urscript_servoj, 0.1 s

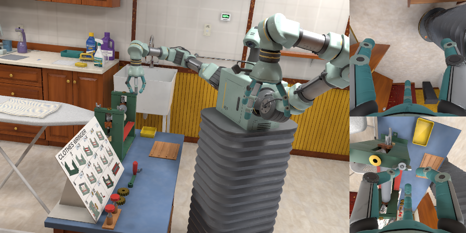R joints 129 81 -119 92 -125 125 12, 386 -546 300, -4 3 -100, -70 71 5, 41, tips 0 -28 146, 25 14 147, -25 15 147. L joints 14 130 13 108 -87 125 -112, 271 409 528, 0 0 -100, 0 -100 0, 142, tips 0 82 147, 71 -41 147, -71 -41 147. Torso joints 426. Base. Camera 898 1199 840, -38 -86 -35, -92 37 9
servoj([2.2442, 1.4055, -2.0850, 1.6012, -2.1840, 2.1736, 0.2119]) # right
rq_move(181) # right
set_thumb([0.000, -0.028, 0.146]) # right
set_index([0.025, 0.014, 0.147]) # right
set_middle([-0.025, 0.015, 0.147]) # right
servoj([0.2412, 2.2754, 0.2213, 1.8812, -1.5171, 2.1876, -1.9562]) # left
rq_move(0) # left
set_thumb([0.000, 0.082, 0.147]) # left
set_index([0.071, -0.041, 0.147]) # left
set_middle([-0.071, -0.041, 0.147]) # left
set_torso([0.426])
set_base([0.000, 0.000, 0.0000])

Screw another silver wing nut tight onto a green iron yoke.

servoj([2.2626, 1.4184, -2.1005, 1.5676, -2.2057, 2.1892, 0.1575]) # right
rq_move(179) # right
set_thumb([0.000, -0.031, 0.147]) # right
set_index([0.025, 0.015, 0.146]) # right
servoj([0.2419, 2.2769, 0.2221, 1.8812, -1.5164, 2.1886, -1.9560]) # left
set_base([0.000, 0.000, 0.0001])
